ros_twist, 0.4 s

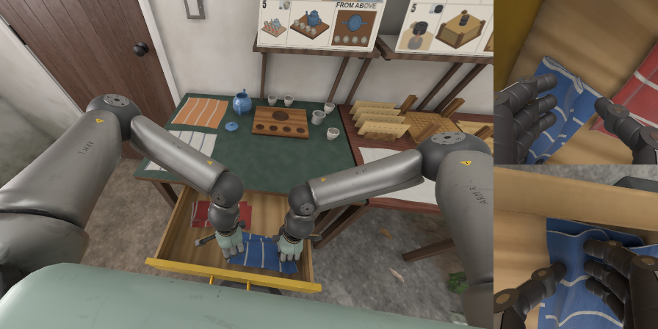R 314 -105 675, -2 0 -100, -98 -21 2, 17, tips 0 -19 144, 23 17 146, 0 16 147, -23 16 146. L 298 88 729, 0 0 -100, 89 46 0, 38, tips 0 29 145, 23 -27 147, 0 -27 147, -23 -28 147. Base. Camera 130 10 1374, 62 8 -78, 13 -99 0

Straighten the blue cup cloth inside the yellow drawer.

right_twist: {linear: {x: 0.000, y: 0.001, z: 0.000}, angular: {x: 0.00, y: 0.00, z: 0.00}}
right_gripper: {position: 0.018}
right_thumb: {thumb_x: 0.000, thumb_y: 0.000, thumb_z: 0.000}
right_index: {index_x: 0.000, index_y: 0.000, index_z: 0.000}
right_middle: {middle_x: 0.000, middle_y: 0.000, middle_z: 0.000}
right_ring: {ring_x: 0.000, ring_y: 0.000, ring_z: 0.000}
left_twist: {linear: {x: 0.002, y: 0.004, z: 0.004}, angular: {x: -0.01, y: 0.00, z: 0.04}}
left_gripper: {position: 0.040}
left_thumb: {thumb_x: 0.000, thumb_y: 0.000, thumb_z: 0.000}
left_index: {index_x: 0.000, index_y: 0.000, index_z: 0.000}
left_middle: {middle_x: 0.000, middle_y: 0.000, middle_z: 0.000}
left_ring: {ring_x: 0.000, ring_y: 0.000, ring_z: 0.000}
cmd_vel: {linear: {x: 0.000, y: 0.000}, angular: {z: 0.000}}
